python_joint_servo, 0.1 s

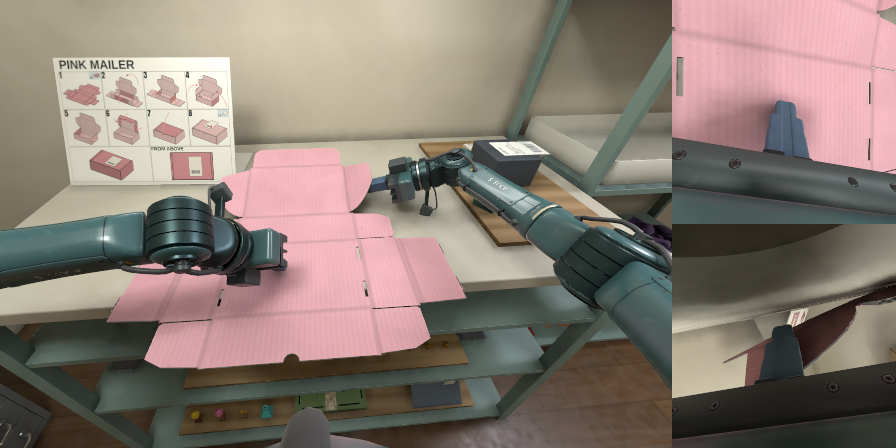R joints 69 27 -63 46 -48 60 -80, 671 -111 893, 28 89 -36, -96 29 -1, 0. L joints 83 44 -88 124 -125 65 -100, 459 64 878, 50 -35 -79, -20 -94 28, 0. Torso joints 297. Base. Camera 114 -8 1237, 78 -7 -62, -8 -100 0
right.servo_j([1.211, 0.472, -1.105, 0.795, -0.840, 1.050, -1.388])
right.gripper.move(0.000)
left.servo_j([1.445, 0.762, -1.538, 2.169, -2.176, 1.140, -1.742])
left.gripper.move(0.000)
torso.move(0.297)
base.move(0.000, 0.000, 0.000)

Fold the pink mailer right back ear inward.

right.servo_j([1.223, 0.480, -1.088, 0.871, -0.869, 1.055, -1.516])
left.servo_j([1.434, 0.757, -1.549, 2.159, -2.172, 1.137, -1.746])
